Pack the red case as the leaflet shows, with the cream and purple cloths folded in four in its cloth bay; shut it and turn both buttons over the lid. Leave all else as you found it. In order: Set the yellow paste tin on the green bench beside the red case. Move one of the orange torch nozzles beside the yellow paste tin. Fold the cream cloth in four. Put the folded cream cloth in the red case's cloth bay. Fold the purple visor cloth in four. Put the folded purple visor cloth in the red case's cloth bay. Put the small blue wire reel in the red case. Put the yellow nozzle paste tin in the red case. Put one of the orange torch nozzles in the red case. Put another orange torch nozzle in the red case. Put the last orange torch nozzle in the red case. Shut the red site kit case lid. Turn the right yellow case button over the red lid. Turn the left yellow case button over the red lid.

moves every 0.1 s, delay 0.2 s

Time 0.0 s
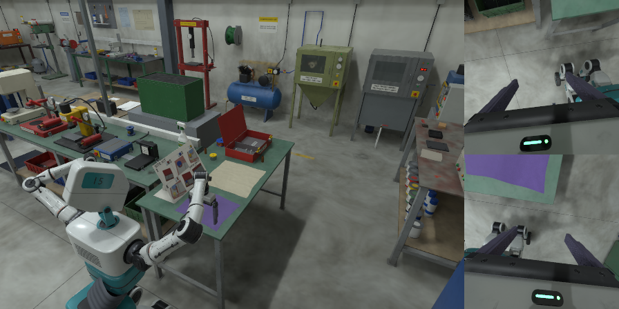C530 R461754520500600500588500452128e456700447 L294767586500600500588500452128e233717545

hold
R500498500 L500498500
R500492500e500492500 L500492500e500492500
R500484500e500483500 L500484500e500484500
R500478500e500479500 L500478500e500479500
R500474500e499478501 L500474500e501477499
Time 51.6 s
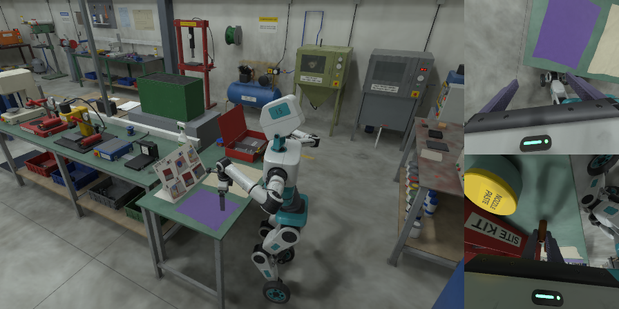C530 R582798767436570469544501410022e655741719 L487745548499598520511481597128e542700489

L485516529517488495500e483539498
L484515535517489494500e479541501
Re500501500 L484513542517490492500e474542506
L486511549516491490500e469542512
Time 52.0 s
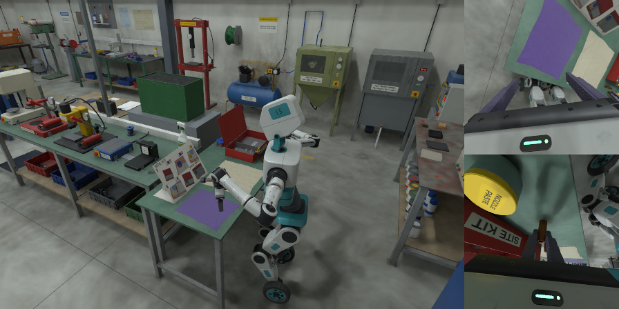C530 R582798767436570469544501410022e655742719 L480752559500590543491457590128e537716487

L487508555515492488500e465536518
L490506560513492486500e463530523
L494503564510492484500e461525528
L499502567506493481500e458518534
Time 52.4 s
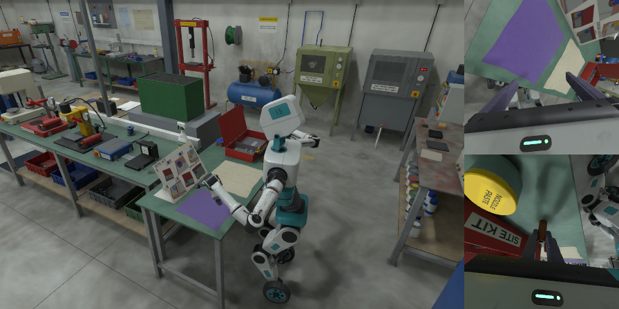C530 R582798767436571469544501410022e655742719 L475757581508577563471441575128e523734493

L503502567501493480500e457509539
L506501564496492480500e459499541
L509502559492492482500e463491541
L511504554489491485500e467485542
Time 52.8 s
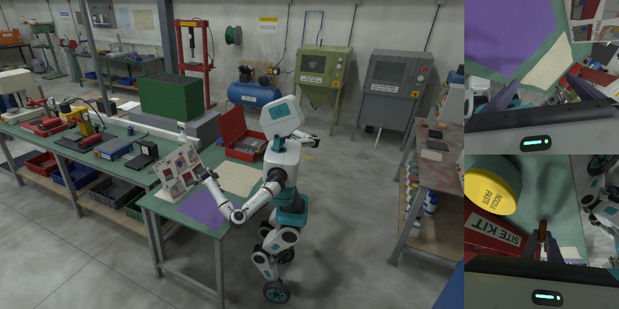C530 R582798767436571470544500410022e655742719 L475758610522570568447450568128e505743508

L512506549486491488500e472480540
L512507542485490491500e476474540
L511508536484490493500e481472538
Re500500500 L509509529484489496500e486472535
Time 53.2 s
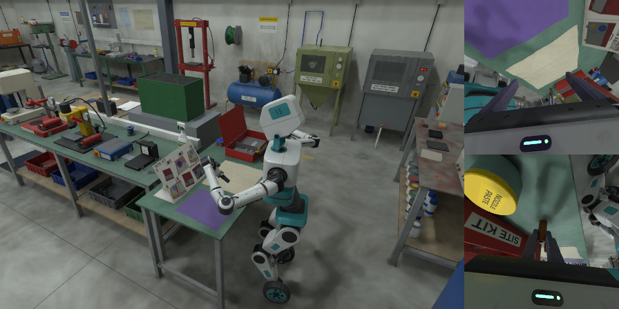C530 R582798767436571469544500410022e655742719 L481760635530577556428479567128e487733532

L506510524485489499500e491473531
L503509519487490501500e494473527
L501508514488490502500e496477525
L500507510490491503500e498480522
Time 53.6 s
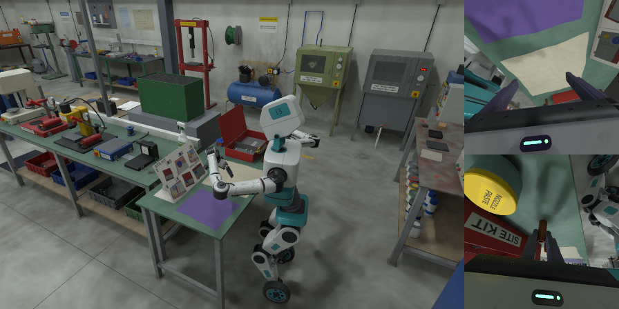C530 R582798767436571469544501410022e655742719 L484764646525588541418496557128e482721547

L499506507492493503500e500482516
L498504505494494502500e501485511
L498502504496496502500
hold
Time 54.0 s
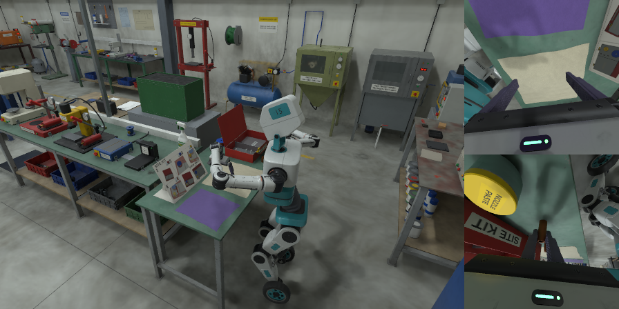C530 R582798767436570469544501410022e655742719 L484767649518593532413500548128e482715553

hold
hold
R501502500500500499510 L501505502500500500460
R501500500500500499508 L501512503500500500460
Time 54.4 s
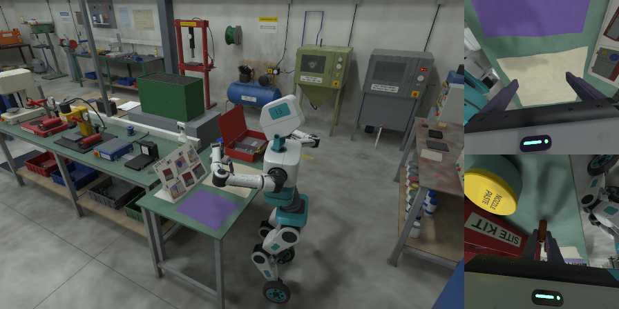C530 R582798767436571469544501410022e655742719 L484767650516594530411500546128e482712556

R501487500 L500524505500500500460
R499471499 L500535507
R490462496501498499500 L500539508501500500460
R481461492501496497500e497487508 L500538508501500500462
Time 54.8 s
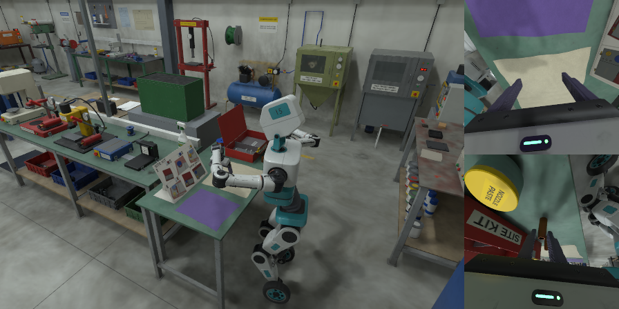C530 R583794767436571470543500410030e655741719 L484775652516594530411500546096e482715557

R470466487502494496500 L500534507
R463472483502493495521 L500528506
R459478480503491494500 L500516503
R457484478503490494500
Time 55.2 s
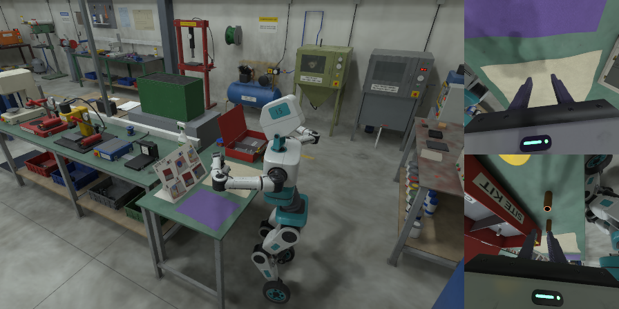C530 R573778763442575467549500413030e654735722 L484790655516594531411500546050e481723560

R457492476504488495500e475493527 L501500500
R458500475505487495500e472494527 L500500500500501500500
R459509473505486495500e468494527
R462517472505486495500e467493525
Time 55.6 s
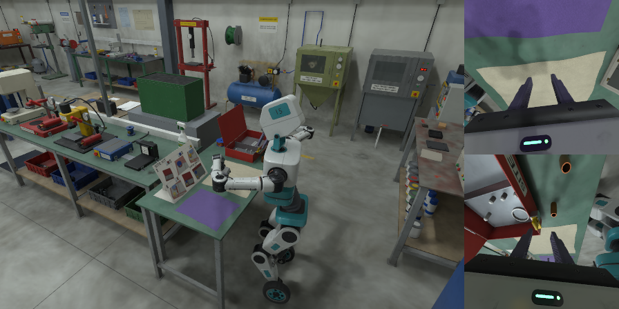C530 R554773753456582463563500423051e646729732 L484793656516594531411500547050e481725560

R464522472506486495500e464494523
R465524472507486495500e461496522
R466525472507487496500
R468525474507489496500
